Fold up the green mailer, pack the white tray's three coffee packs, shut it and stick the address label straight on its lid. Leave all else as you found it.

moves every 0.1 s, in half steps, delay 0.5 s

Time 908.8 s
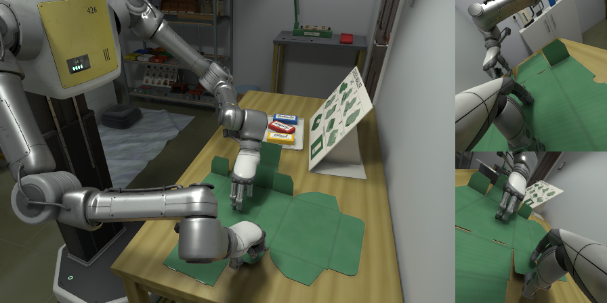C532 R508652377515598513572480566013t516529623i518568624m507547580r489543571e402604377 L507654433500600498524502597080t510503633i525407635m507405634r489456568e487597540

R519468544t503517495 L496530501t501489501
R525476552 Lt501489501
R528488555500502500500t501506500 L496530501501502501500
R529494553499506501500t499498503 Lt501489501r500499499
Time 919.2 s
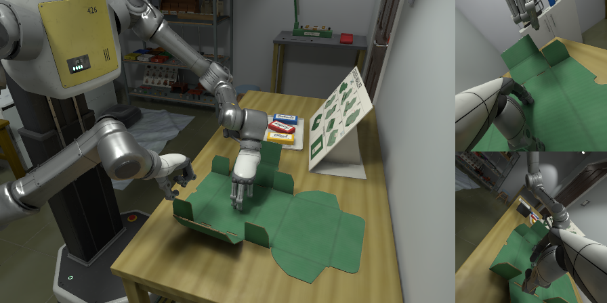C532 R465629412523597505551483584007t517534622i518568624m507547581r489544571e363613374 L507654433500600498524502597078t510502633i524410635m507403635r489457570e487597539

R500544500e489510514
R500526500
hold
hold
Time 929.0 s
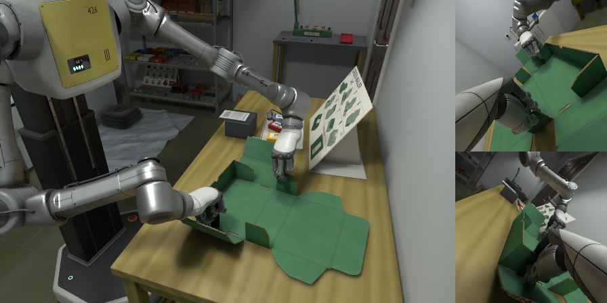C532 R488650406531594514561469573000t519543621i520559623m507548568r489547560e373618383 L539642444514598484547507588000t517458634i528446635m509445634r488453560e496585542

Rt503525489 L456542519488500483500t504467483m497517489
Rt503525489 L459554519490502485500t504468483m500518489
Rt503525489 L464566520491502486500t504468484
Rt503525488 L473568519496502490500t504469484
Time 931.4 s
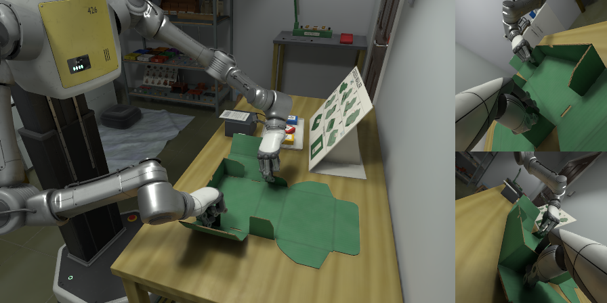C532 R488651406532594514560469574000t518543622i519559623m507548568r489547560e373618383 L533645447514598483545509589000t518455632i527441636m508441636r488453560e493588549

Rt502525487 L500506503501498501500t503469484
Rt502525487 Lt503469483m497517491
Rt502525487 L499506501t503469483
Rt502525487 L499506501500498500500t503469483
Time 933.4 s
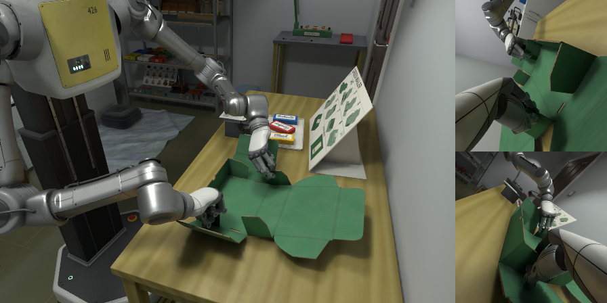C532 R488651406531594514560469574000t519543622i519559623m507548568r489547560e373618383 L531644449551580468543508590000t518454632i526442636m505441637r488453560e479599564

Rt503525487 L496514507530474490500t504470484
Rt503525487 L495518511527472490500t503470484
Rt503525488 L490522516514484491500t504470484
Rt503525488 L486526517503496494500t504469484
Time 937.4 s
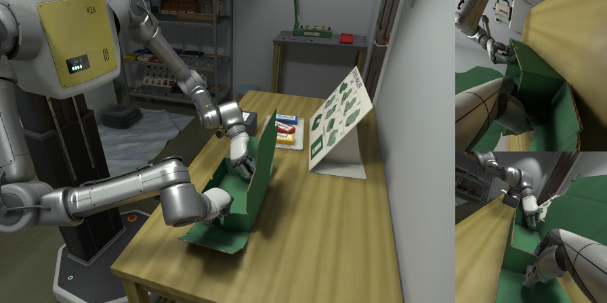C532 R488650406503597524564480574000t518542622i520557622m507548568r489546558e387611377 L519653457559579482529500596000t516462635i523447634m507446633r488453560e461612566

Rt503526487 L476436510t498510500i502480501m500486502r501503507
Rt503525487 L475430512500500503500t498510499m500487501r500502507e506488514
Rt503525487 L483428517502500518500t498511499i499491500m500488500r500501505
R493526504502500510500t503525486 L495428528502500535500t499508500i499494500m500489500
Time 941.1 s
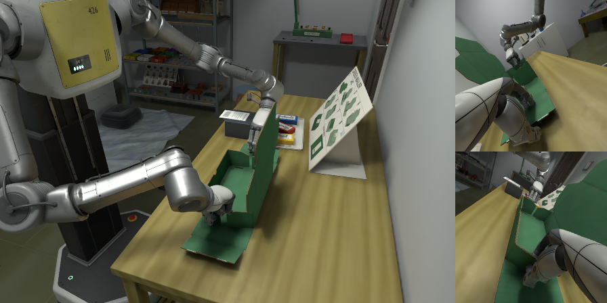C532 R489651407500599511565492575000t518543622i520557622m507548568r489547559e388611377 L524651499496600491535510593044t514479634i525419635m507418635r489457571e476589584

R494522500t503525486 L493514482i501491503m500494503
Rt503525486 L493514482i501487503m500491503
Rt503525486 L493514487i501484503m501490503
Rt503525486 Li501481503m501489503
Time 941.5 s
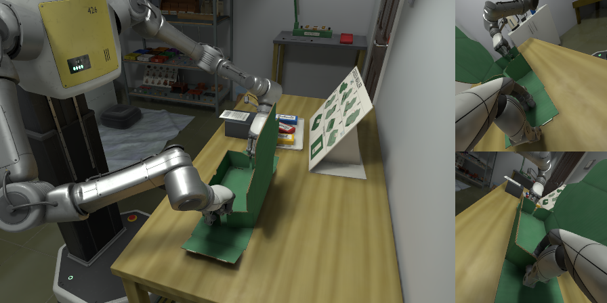C532 R489651407500599511565492575000t518543622i520557622m507548568r489547560e389610377 L523654496501600503535497594039t514479634i525424634m506423634r489457571e478590581

Rt503525486 Li501480503m501488503
Rt503525486 Li501478503m501488504
R494520500503500511500t503525486 Li502478503
R493512502506500523500t503525486 L494518497i502477502m500489503
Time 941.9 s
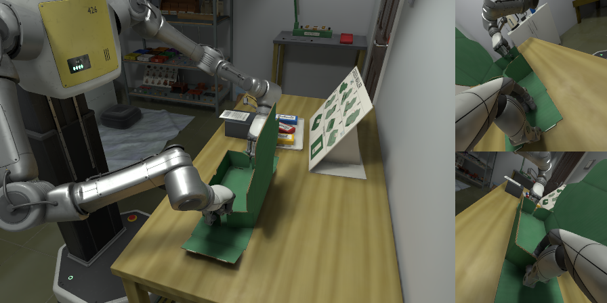C532 R489651407500599510565492575000t518543622i520557622m507548568r489547559e389610377 L522654493501600503535497594037t514480634i525429633m506425634r489457571e478591579

R494508506510500530500t503526486 L494522497i502478501m500490503
R497508511509500525500t503526486 Li502479501
R500510517505498518500t503526486
R502512521502498510500t503526486
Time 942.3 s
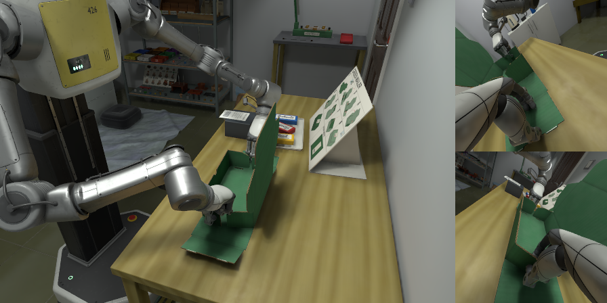C532 R489651407500599511565492575000t518543622i520557622m507548568r489547559e389610377 L523654493501600502535497594041t514480634i525425635m507420635r489457571e478591579

R505512518499500501500t503526486 Li501483500
R503510514494500492500t503526486 Li501485500
R500516511493500485500t503526486 Lm500494502
R500520506493502482500t503526486 Li501487500m500495502
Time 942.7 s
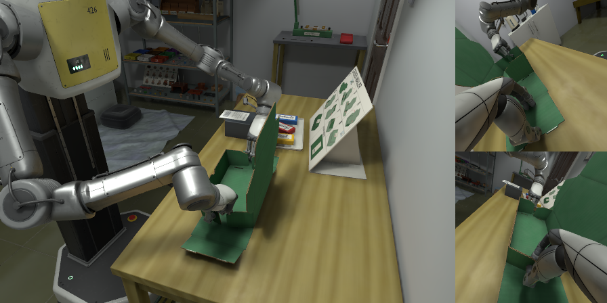C532 R488649408487598516566497575000t518543622i520557622m507548568r489546558e395608377 L522654493501600501535498594044t514479634i526419636m507418636r489457571e478591579

R499522501494502486500t504527487
R499522501497502492500t503528487 Li501488500m500496502
Rt503528488 Li501489500
Rt503528487 Lm501497502
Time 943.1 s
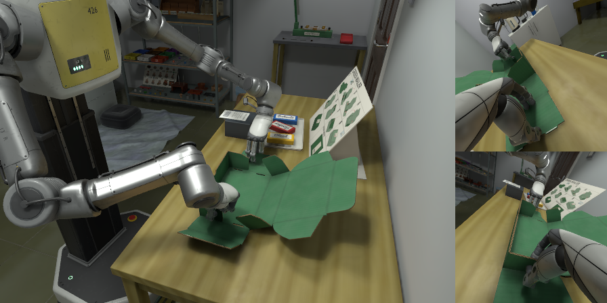C532 R489651412490599513565496576000t518542622i520557623m507548568r489547560e394609378 L523654493501600501535499594047t514479634i526415636m507416636r489457571e478591580

Rt503528487 Li501490500
Rt503528487 Lt500501500m501497501
Rt503528487 L499506501501502501500t500497500i500502500m500504500
Rt503528487 L503482503496504504500i500505500m500505500
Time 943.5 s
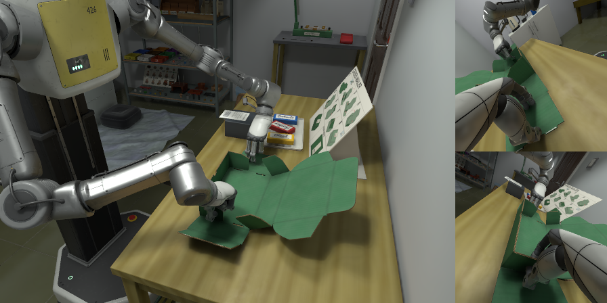C532 R490651412499599511565493576000t518541622i520556622m507548568r489547560e391611379 L522654493501600501535499594047t514479634i525416636m506417636r489457571e478591579

Rt503528487i504479486 L512466520483504509500t501496501m500506500
Rt503528487 L519464546468502513500i500506500m500505500
Rt503528487 L516476546469500512500t500497501i500505500
Rt503527487 L509488522483500506500t501486497i499508499m500508498r500500498
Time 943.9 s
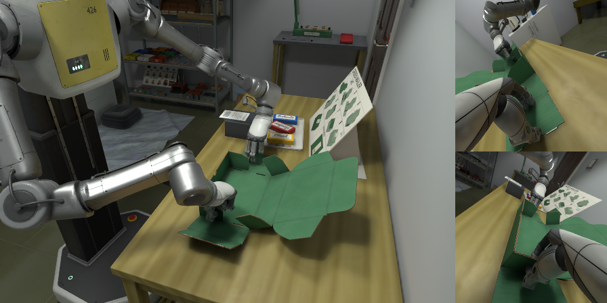C532 R490651412499599511565493576000t518541622i520555622m507548568r489547560e391611379 L522654493501600501535499594047t514480634i526416636m507417636r489457571e478591579

Rt503527487 Lt500498500i500502500m500501500r501500500
R494520497t503527487 Lt500502500r500500501
Rt503527487 Lr500500501
Rt503527487
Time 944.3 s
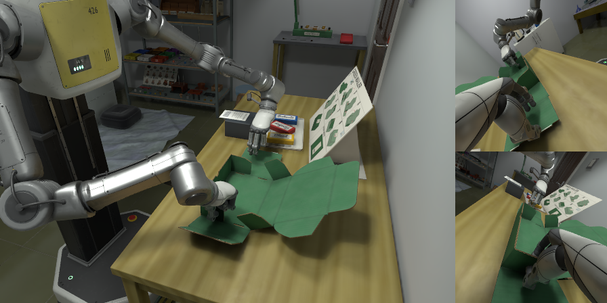C532 R490651412499599510565493576000t518541622i520556622m507549568r489547560e391611379 L525648499494599484536517592036t514475635i526422636m507424636r489457571e476589585

Rt503527488 L501504499499500501500t500498500i500503500m500503500
Rt503527487 L510520498486502506500t501494500i500506500m500506500
Rt503527487 L514534497473504510500i500506500
Rt503527487 L505528489475502512500t501495500i500507500m500506500
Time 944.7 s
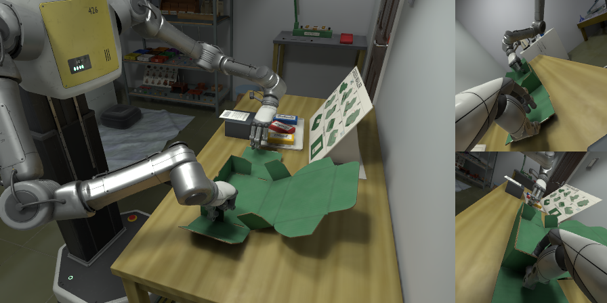C532 R490651412499599510565493576000t518541622i520556622m507549568r489547560e391611379 L526647500492598480536521591030t515472634i526426636m507426636r489457571e476589585

Rt503527488 L495514482482500507500t501496500i500506500m500506500
Rt503527488 L491500483487500504500t501496500i500507499m500506499
Rt503527487 L491494486490500504500t500500499i500507500m500499500
Rt503527487 L496490493494500503500t500500499i500506500
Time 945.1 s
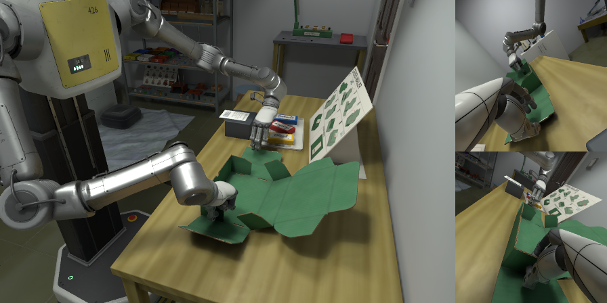C532 R490651412499599510565493576000t518541622i520556622m507549568r489547560e391611379 L527650499489596473537529588023t515469634i526430636m507430636r489457571e476592581

Rt503527487 L499486499t501490498i499502499m500504499
Rt503527487 L499488499499500501500t503474492i498507496m499512495r500500497
Rt503527488 L499492496t504464485i497514493m499517492
Rt503527488 L499494496t503470486i496518491m499515492r500500497
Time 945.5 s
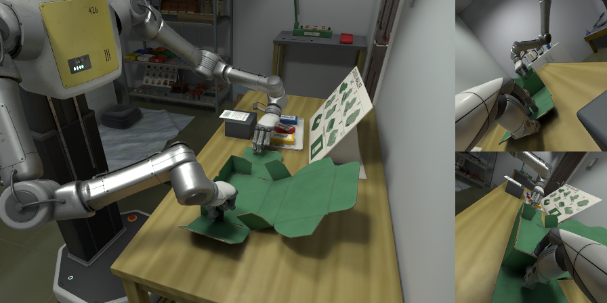C532 R490651412499599510565493576000t518541622i520556622m507549568r489547560e391611379 L526652496484590460535543583013t516467635i526438635m507437635r489457571e475596577

Rt503527487 L497494494t502473487i496519491m499517491r500500497
R493520496499502499500t503527487 L494482486501502499500t502473487i496519491m499517491r500500497
R491520494498504493500t503527487 L493468476t502473487r500500497
R489520492497506489500t503527488 L487454462506502497500t502472486i493516492m499514492r500499497
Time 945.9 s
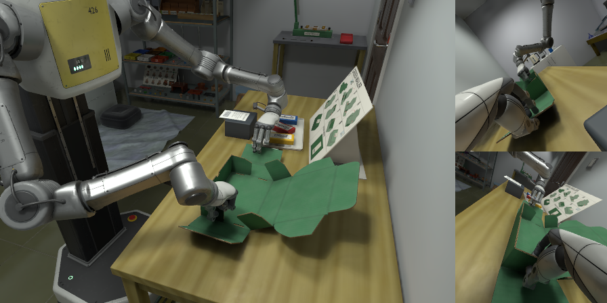C532 R490651412499599510565493576000t518541622i520556622m507549568r489547560e391611379 L526649495482589457534546582002t517458632i525440635m506439634r489457570e475595578

R484520488496508485500t503527488 L482444449510502496500t502473487i494517492r500499497e520478500
R483520483494510483500t503527488e452524518 L479440435514504494500t501474487r500499497e528474494
R483520483495510482500t503527487 L475444428518504493500t501474488m504514492
R486522486495510482500t503527487 L472452423524502490500t500474488i502517492r500499498
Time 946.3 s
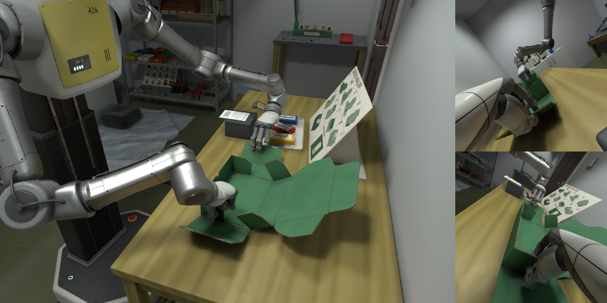C532 R490651412500600510565493576000t518541622i520556622m507549568r489547560e389612379 L525646493482589458535546582000t517457632i528443634m506443633r489457566e475595578

R486522489496508485500t503527487 L469458420527500487500t499475488i502518491m502515491
R487522490496506487500t503527487 L468468424527500487500t499475488m499514491r500498499
R490520490496506487500t503527487i504478485 L468478427527502487500t498475488
R493522493t503527487 L469486431527502487500t498475488i494515493
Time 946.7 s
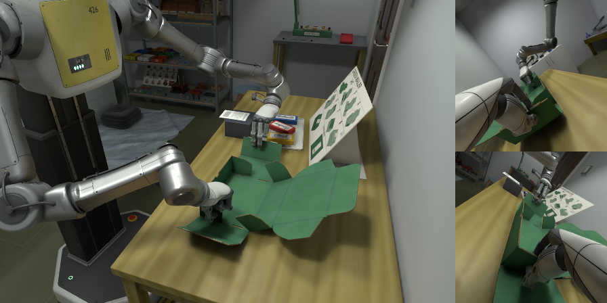C532 R489651410512599506568487572000t518542622i520556623m507549568r489547560e381615381 L522635482485593466539537584000t518456632i519443634m502443633r489455562e481589577

Rt503527487 L472494442522500488500t498473487i492513493m503514491
Rt503527487 L482498466511500494500t498473488m504515491
Rt503527487 Lt498474488i495516492
Rt503527487 L499500499t497475489i498517492m502516490
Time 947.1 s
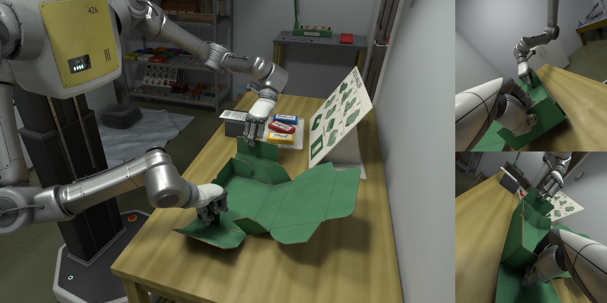C532 R488651408522598503570483570000t518542622i520556623m507550567r489547560e375617383 L516626467493599487542515589000t518456632i529444634m504443634r489454560e490585567

Rt503527487 Lt497475489
R494520497497500497500t503527487 L500500500t497480491i495513494m501514492
R497518500496480499500t503527487 L504500513t498492497i499505498m499506497
R500516503492458500500t503527487 L512502525496500501500t500501500i502500500m497500500
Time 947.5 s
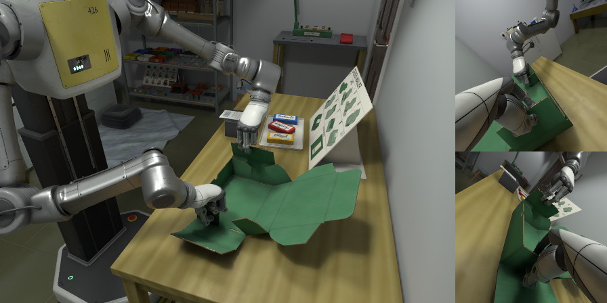C532 R488651407523597502570482569000t518542622i520556623m507550567r489547560e374618383 L512625457500600500543500590000t518456632i523443634m503442634r489453560e494583559

R502516507490448502500t503527487 L516504532m498500500
R503516511493448502500t503526487 L518504536496502501500t500501500i501500500m499500500
R500518506494464500500t503526487 L518502536496502501500i500499500m499499500
R497522500496484499500t503526487 L516498532496500501500t500502499i500497499m499497499
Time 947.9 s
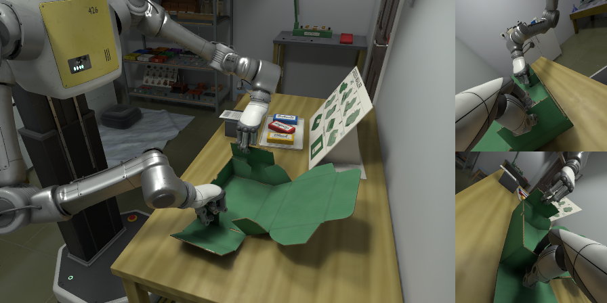C532 R488651408523597502568483571000t518542622i520556623m507550567r489547560e376616381 L512625458500600500543500590000t518456632i526443635m506442634r489453560e493583560

R496522496499494499500t503526487 L516466521499498501500t499507501i500491500m499493500r500501503
Rt503526487 L514434505499494501500t498510502i499490501m501492501r500501505
R496522496499498499500t503526487 L509436464499492501500m502493501r500501506
Rt503526487 L503458419499492501500i498497500m503496500r500501506
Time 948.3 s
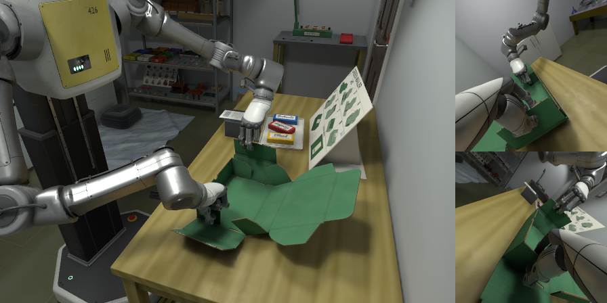C532 R489651410519598505539488591000t518543622i520556623m507549566r489547560e386608372 L516625465499600496544504590001t517458632i528442635m504441635r489453560e492582566

Rt503526487 L497482388500492500500t500500501i499499500m502498500r500501505
Rt503526487 L490498379500490500500r500502504
Rt503526487 L484512379497492500500
Rt503526487 L480522380497494500500
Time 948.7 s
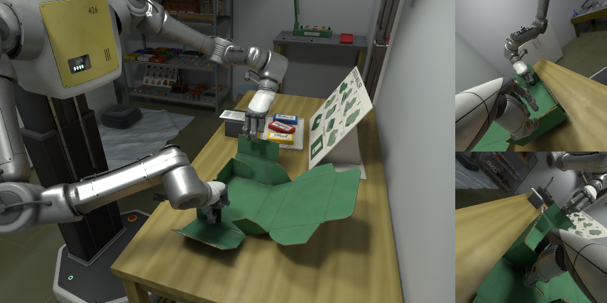C532 R489651410519598505535489593000t518543622i520556623m507549566r489547560e387607372 L519616468498600494541506591018t516467633i527432635m504433635r489454564e494578567

Rt503526487 L475530382499494499500
Rt503526487 L474536383499494499500
Rt503526487 L473538384497494497500
Rt503526487 L471540386496494499500
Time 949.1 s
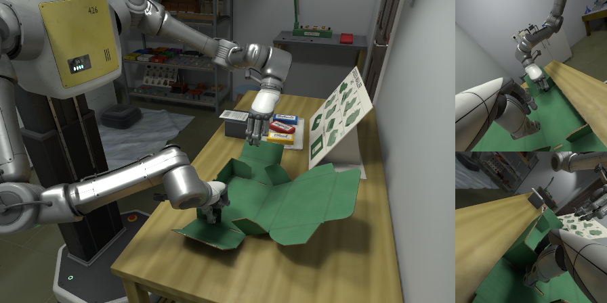C532 R489651410519598505535489593000t518543622i520556623m507549566r489547560e388607372 L518613445497600494535507593021t515468635i526430635m506431635r489456570e498580546

Rt503526487 L470542390m501500500
Rt503526487 L474546400499496499500
Rt503526487 L483550431
Rt503526487 L492558470497498497500
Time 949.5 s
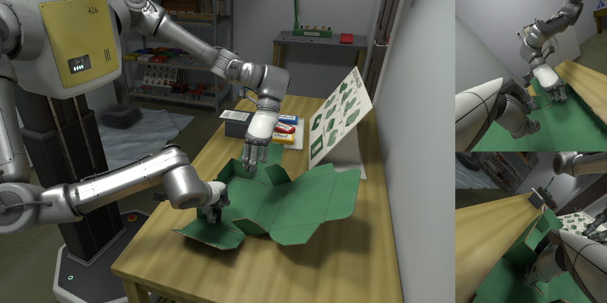C532 R489651410519598505535489593000t518543622i520556623m507549566r489547560e388607372 L513620419497600493531507595021t515468635i526430635m506431635r489457571e496584524

Rt503526487 L501550501497498497500
Rt503526487 L507540521
Rt503526487 L515522537
Rt503526487 L519502544
